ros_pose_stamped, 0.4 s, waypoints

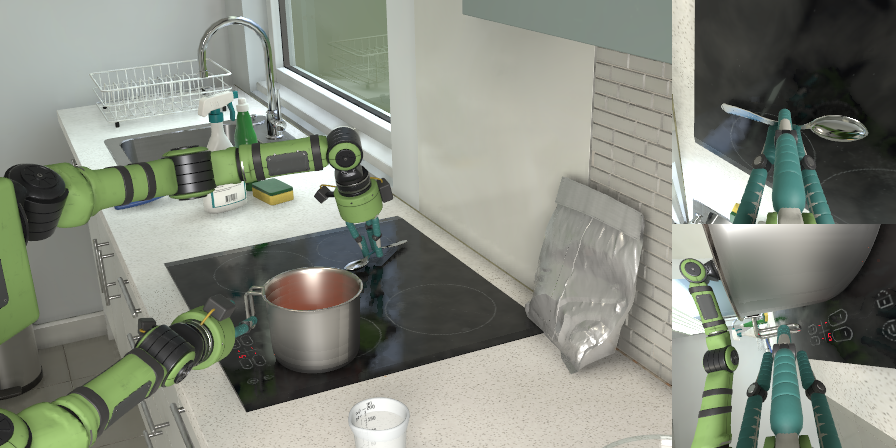R 368 283 74, -10 96 -28, 52 -18 -83, 36. L 431 704 25, 10 27 -96, 19 -95 -25, 16. Camera 1026 -760 710, -39 84 -37, 92 39 -6
right_pose: {position: {x: 0.3682, y: 0.2826, z: 0.0745}, orientation: {x: -0.759, y: -0.248, z: -0.124, w: 0.589}}
right_gripper: {position: 0.0362}
left_pose: {position: {x: 0.4307, y: 0.7042, z: 0.0246}, orientation: {x: -0.986, y: -0.089, z: -0.060, w: 0.130}}
left_gripper: {position: 0.0158}

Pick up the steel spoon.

right_pose: {position: {x: 0.3679, y: 0.2822, z: 0.0747}, orientation: {x: -0.759, y: -0.247, z: -0.124, w: 0.589}}
left_pose: {position: {x: 0.4038, y: 0.6386, z: 0.0253}, orientation: {x: -0.986, y: -0.089, z: -0.060, w: 0.127}}
left_gripper: {position: 0.0001}
